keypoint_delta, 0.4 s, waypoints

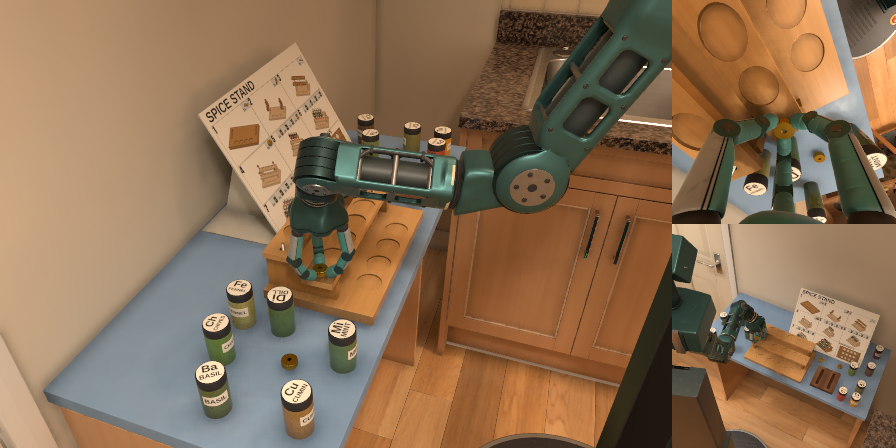R -41 602 736, 0 100 1, 16 0 -99, 18, tips 0 -17 152, 14 8 152, -17 10 152. Base. Camera 680, -2 57 82, 100 3 0

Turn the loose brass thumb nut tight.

R499499500509500485492500515t500519490i478487485m524486485 B500500500
